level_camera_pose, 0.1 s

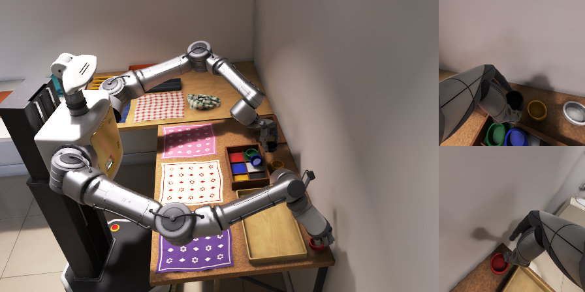R 290 934 694, 30 94 16, 46 0 -89, 17, tips 15 27 134, 17 73 135, 7 47 81, -11 43 71. L 185 932 1157, 21 96 -18, -67 0 -75, 29, tips 13 -17 134, 16 -77 135, 7 -48 68, -11 -46 60. Base. Camera 1805, -2 63 78, 100 4 0
R573733423530594516546500411017t500500500i500500500m500500500r500500500 L546733539521596482433500425029t500500500i500500500m500500500r500500500 B500500500

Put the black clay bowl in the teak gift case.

Rr500499501 L542733532521596482435500424014t500489499i501511498r500501500
